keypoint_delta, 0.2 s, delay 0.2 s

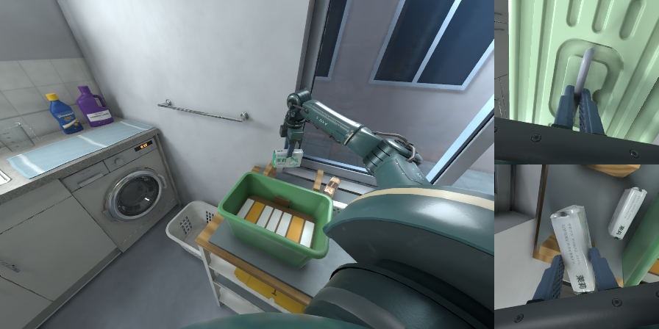R 170 351 591, 0 99 14, 5 14 -99, 36. L -602 308 -103, -20 97 14, 79 24 -56, 9. Base. Camera 608, 0 58 81, 100 0 0

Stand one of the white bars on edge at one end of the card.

R425469420472506457487495534 L500500500493497505507501495 B500500500
